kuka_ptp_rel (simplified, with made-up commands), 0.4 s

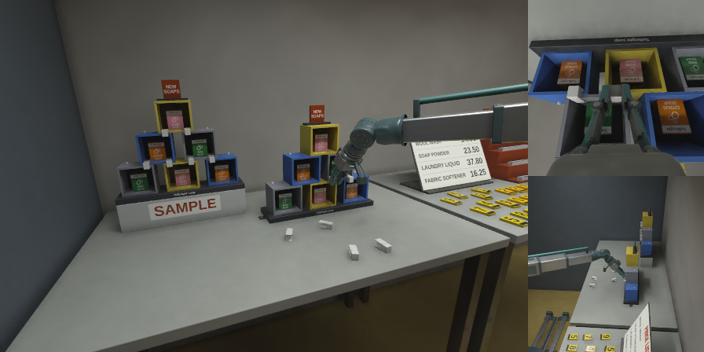R joints -33 84 151 152 -25 -53 42, 826 412 132, 62 0 -79, -1 100 -1, 17. Torso joints 706. Base. Camera 75 904 400, 92 -27 -27, -30 -95 -4

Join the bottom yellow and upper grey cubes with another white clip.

PTP_REL {A1 0.04, A2 0.04, A3 0.1, A4 0.0, A5 0.17, A6 -0.18, A7 -0.14}
GRIP(27.2)
